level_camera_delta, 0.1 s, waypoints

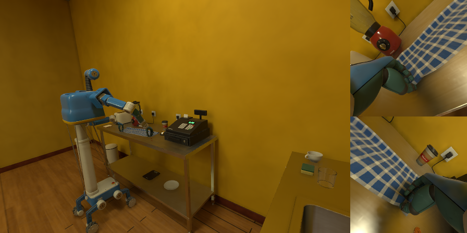R -349 651 1910, 0 100 1, 62 -1 78, 22, tips 16 27 124, 21 65 125, 4 63 125. L -786 650 2181, 0 100 0, -54 1 -84, 10, tips 15 -33 125, 21 -59 126, 4 -59 126. Base. Camera 656, -1 22 98, 100 6 0

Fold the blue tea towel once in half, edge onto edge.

R500502499499500500499t500497500i500497500m500497500 L499503500499500501492t500494500i500504500m500504500 B500501500
